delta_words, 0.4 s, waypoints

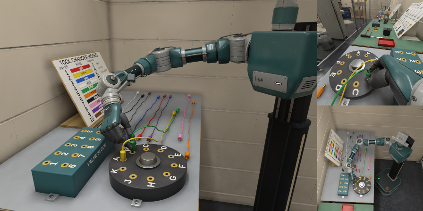R -84 333 614, 56 81 -17, -29 0 -96, 2, tips 16 35 124, 16 61 126, 7 45 63, -10 43 56, -22 42 51. Base. Camera 404, 0 32 95, 100 -1 0

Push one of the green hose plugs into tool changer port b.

R right 1 down 2 tipaway 0 close 2t501522491i504478491r500500500l500500500 B500500500
